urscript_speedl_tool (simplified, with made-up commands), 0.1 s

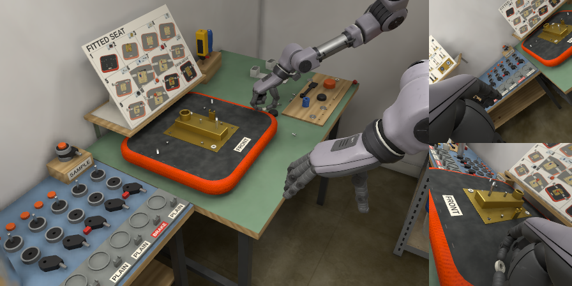R 154 815 1221, -1 99 -17, -100 -3 -9, 6, tips 16 31 108, 22 60 109, 5 44 72, -11 40 64, -27 38 58. L 178 494 479, -4 100 -8, 87 0 -49, 96, tips 15 12 123, 26 -105 124, 5 -106 125, -16 -106 122, -40 -102 103. Base. Camera 893, -2 62 79, 100 3 0

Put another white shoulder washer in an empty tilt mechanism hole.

right: speedl(in_tool([0.036, 0.066, 0.000, -0.07, -0.16, 0.78]), a=5)
right: rq_move(242)
right: set_thumb([0.000, 0.000, 0.000])
right: set_index([0.000, 0.000, 0.000])
right: set_middle([0.000, 0.000, 0.000])
right: set_ring([0.000, 0.000, 0.000])
right: set_little([0.000, 0.000, 0.000])
left: speedl(in_tool([0.000, 0.000, 0.000, 0.00, 0.00, 0.00]), a=5)
left: rq_move(0)
left: set_thumb([0.000, 0.000, 0.000])
left: set_index([0.000, 0.000, 0.000])
left: set_middle([0.000, 0.000, 0.000])
left: set_ring([0.000, 0.000, 0.000])
left: set_little([0.000, 0.000, 0.000])
set_base([0.000, 0.000, 0.00])
